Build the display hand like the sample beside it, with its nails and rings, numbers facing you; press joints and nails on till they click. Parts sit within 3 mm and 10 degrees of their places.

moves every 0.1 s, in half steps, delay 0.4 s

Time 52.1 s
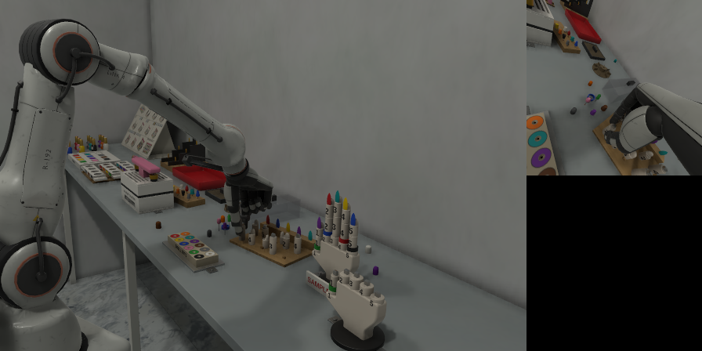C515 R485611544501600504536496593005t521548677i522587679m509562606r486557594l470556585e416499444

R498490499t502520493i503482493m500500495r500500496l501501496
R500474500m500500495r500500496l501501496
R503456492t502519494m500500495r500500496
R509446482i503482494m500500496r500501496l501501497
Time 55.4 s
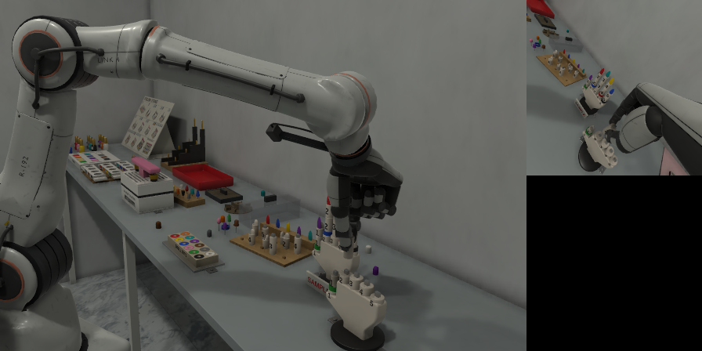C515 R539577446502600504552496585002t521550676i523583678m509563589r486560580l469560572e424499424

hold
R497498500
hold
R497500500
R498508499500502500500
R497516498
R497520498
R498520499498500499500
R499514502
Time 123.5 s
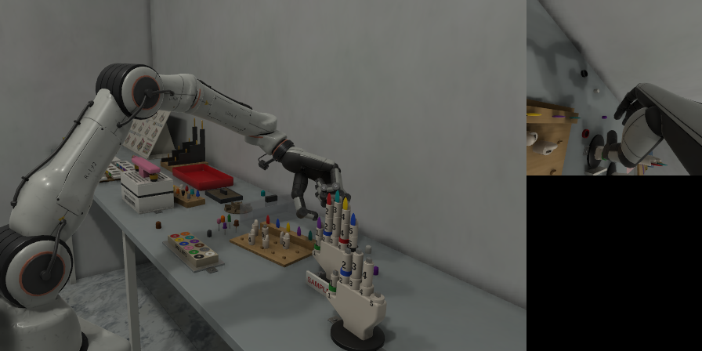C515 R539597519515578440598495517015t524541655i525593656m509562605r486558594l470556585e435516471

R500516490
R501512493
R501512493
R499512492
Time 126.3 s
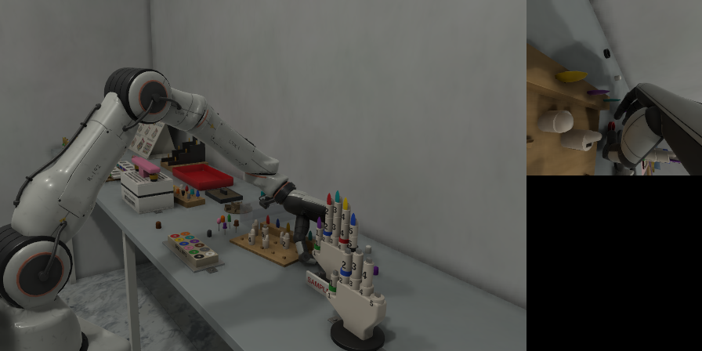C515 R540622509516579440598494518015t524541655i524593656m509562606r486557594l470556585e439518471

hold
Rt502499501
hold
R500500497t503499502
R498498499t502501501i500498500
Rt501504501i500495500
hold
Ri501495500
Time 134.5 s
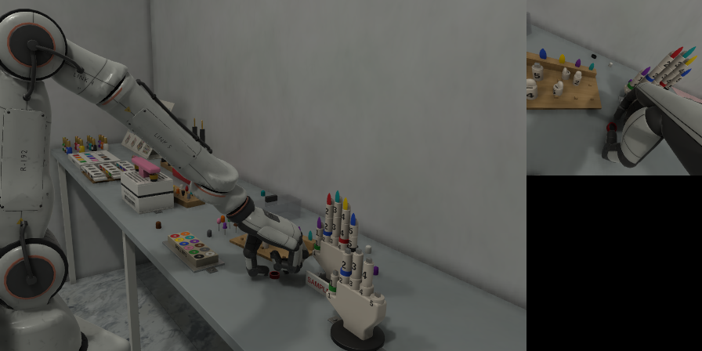C515 R508623494504599510599495516015t525540654i525593657m509562605r486557594l469555584e408496433

R498506499t499503500i500495500
Ri500495500
Rt500504500i501494500
Ri501494500
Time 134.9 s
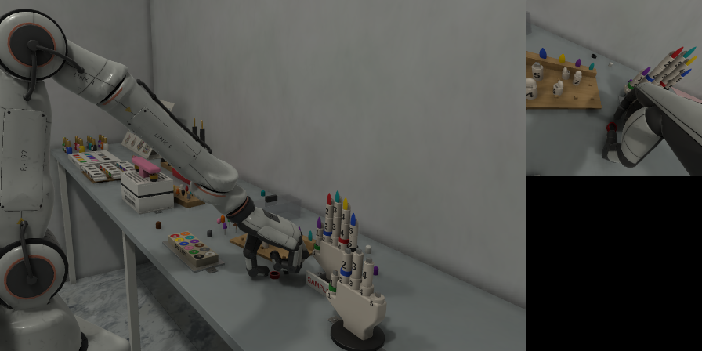C515 R508623494504599509599495516015t525540654i525593657m509562605r486557594l469555584e408496433

Rt500503500i500494499
Rt500499500i500499499
Rt500501499i500498498m500500498r500500498l501500499
Rm500499495r500500496l501501496
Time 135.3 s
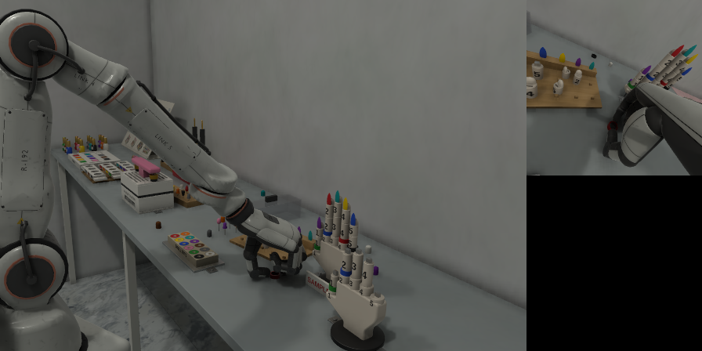C515 R508624494504599510599494516008t524544655i525586657m509562605r486557594l469555584e408497433

Rt500503499i500497499r500500496
Rm500500495r500500496l501501496
Rm500500496r500500496l501501497
Rm500500496r500501496l500501497
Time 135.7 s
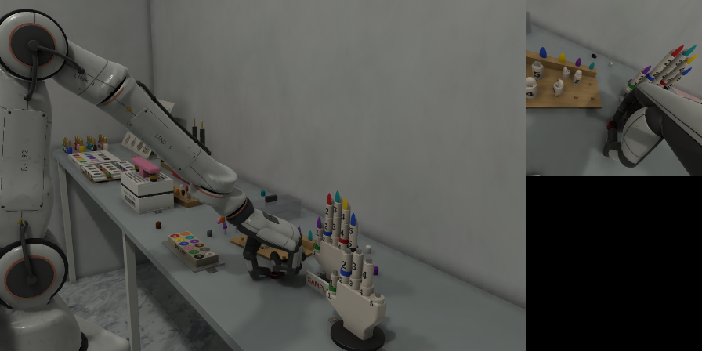C515 R508624494504599510599494516007t524544654i525584656m509562604r486557593l470555584e408497433

Rm500501497r500501497l500501497
Rm500501497r500502498
Rr500502498
hold
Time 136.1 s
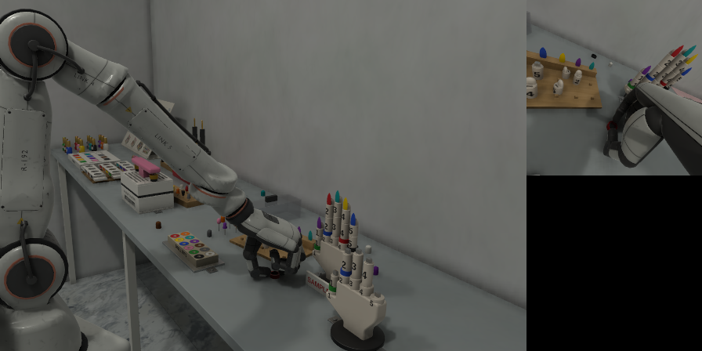C515 R508624494504599510599494516006t524545654i525583656m509561597r486557587l470557578e408497433

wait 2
R500496500
R500492500
R500488500t501503499
R501478498499500502500i501497500
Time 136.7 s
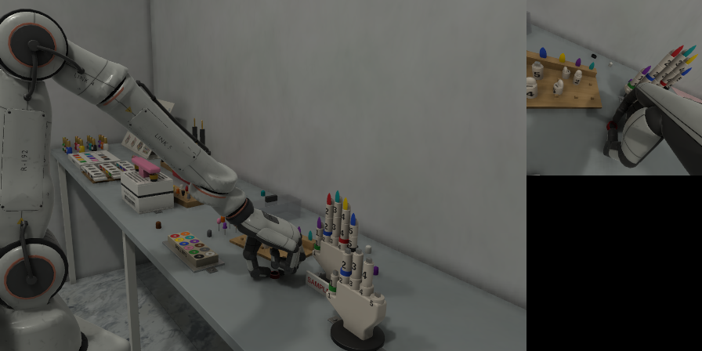C515 R508624494504599510599494516006t524545654i525583656m509562594r486559584l469558576e408497433

R501468496498500506500
R498462486498498509500t500503499
R496460479498496509500t500504499
R492462471497494510500
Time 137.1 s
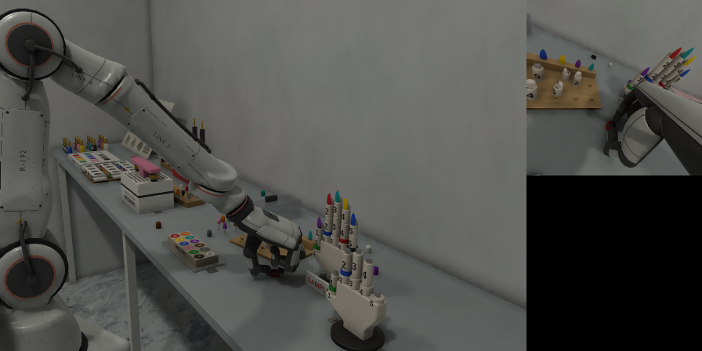C515 R508622494504599510599494516006t524545654i525583656m509562594r486559584l469558576e407496432

R487468457497492513500
R485472448497492513500
R486468439497490513500
R485464428496486512500
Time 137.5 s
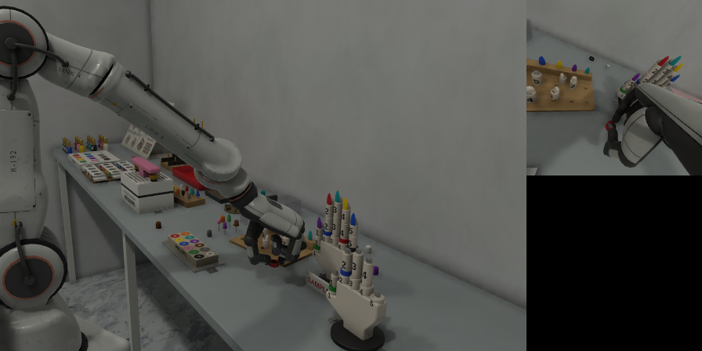C515 R507614490498600508598500518005t524546654i526583657m509562594r486559584l469558576e403496429

R485460418497484510500
R492454405498482506500
R502450396498480503500
R518450392498478499500
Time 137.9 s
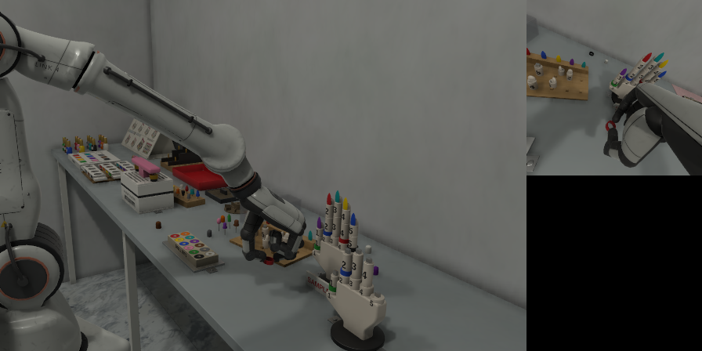C515 R504608480489599507597509523005t524546654i526583657m509562594r486559584l469558576e396496425

R533452399500478497500
R555450409500478497500
R574450421501478496500
R592452437502478494500
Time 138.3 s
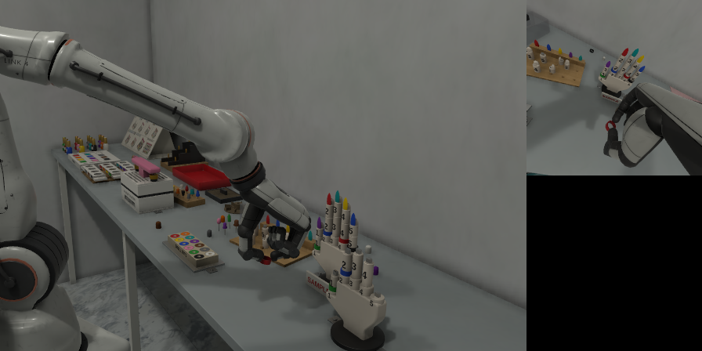C515 R503597458485599504592512538005t524546654i526583657m509562594r486559584l469558576e387497425

R602450450505478494500
R603452465505482494500
R596456478506484492500
R583464488505488491500
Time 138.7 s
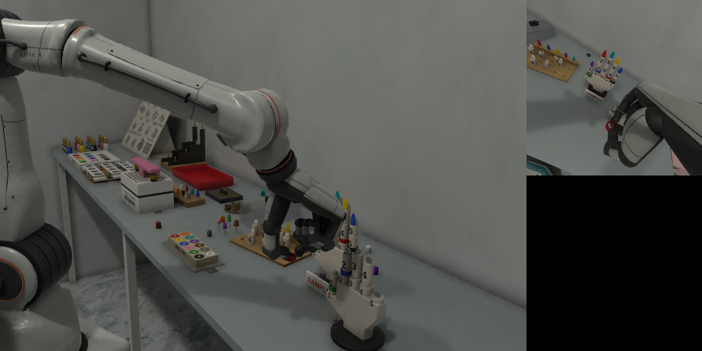C515 R516585440489599504584507553005t524546654i526583657m509562594r486559584l469558576e396496427

R567478491503492492500
R552498495504494495500
R542518497504496495500
R526530500
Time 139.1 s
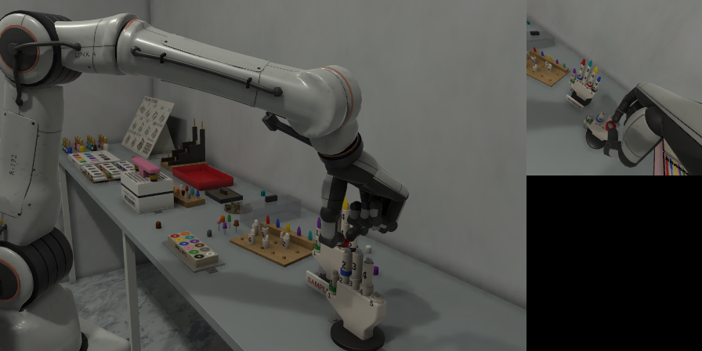C515 R538575433494600508576500565005t524546654i526583657m509562594r486559584l469558576e418498423

R510528500502500497500
R502518501
hold
Rt502503499i500496498
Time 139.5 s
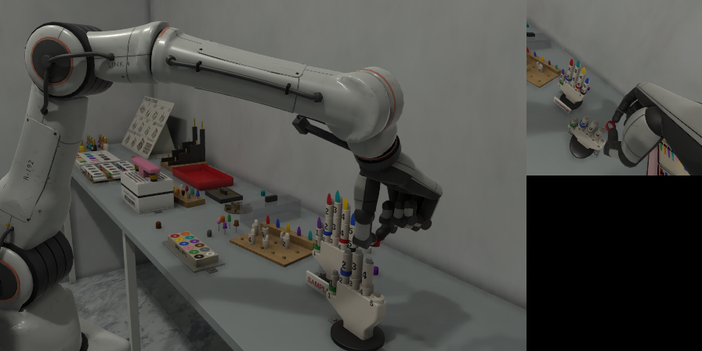C515 R549575432496599510573496568005t524546654i526583657m509562594r486559584l469558576e430502421

hold
hold
hold
hold
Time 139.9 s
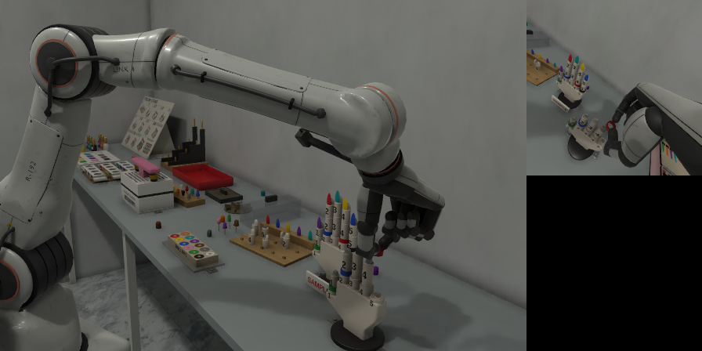C515 R550579432497599511573494568005t524546654i526583657m509562594r486559584l469558576e432502420

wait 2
R492500507494500498500
R487500510491500495500
R486502512491500495500
R489506507492500497500
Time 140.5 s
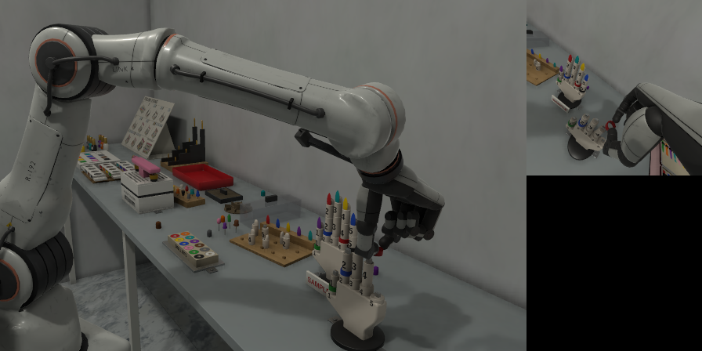C515 R550579432497599511573494568005t526546654i525583657m509562594r486559584l469558576e432502420

R494512505
R498514503498500499500
hold
hold
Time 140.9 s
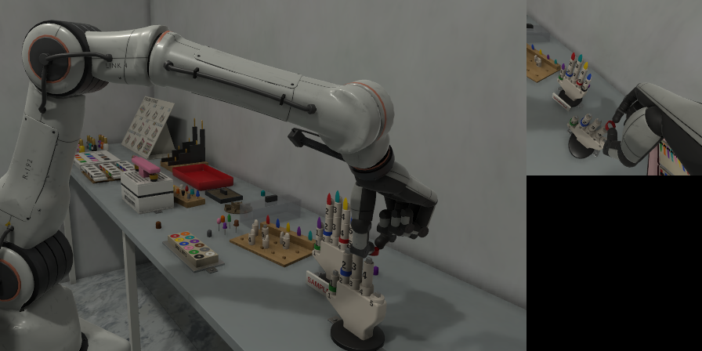C515 R548579434500600506573496568005t526546654i525583657m509562594r486559584l469558576e428501422

hold
R498502499
R500506497t499503499
R498508499
